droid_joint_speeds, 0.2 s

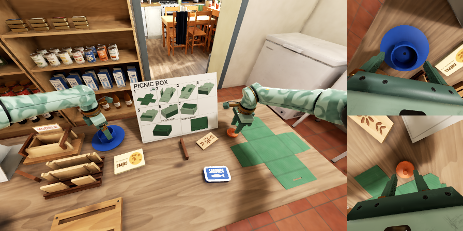R joints 94 37 -116 65 -101 74 -84, 576 -318 56, 0 0 -100, 100 -1 0, 44. L joints 91 47 -106 76 114 -82 7, 544 341 72, -1 0 -100, -72 -69 0, 105. Torso joints 321. Base. Head 0 46. Camera 153 0 579, 70 0 -72, 0 -100 0

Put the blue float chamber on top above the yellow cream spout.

[-0.12, -0.04, 0.02, -0.11, 0.01, -0.09, -0.02, 0.60, -0.14, -0.04, 0.01, -0.09, -0.09, 0.13, -0.08, 0.05, 0.001, 0.000, 0.000, 0.00, 0.00, 0.00]
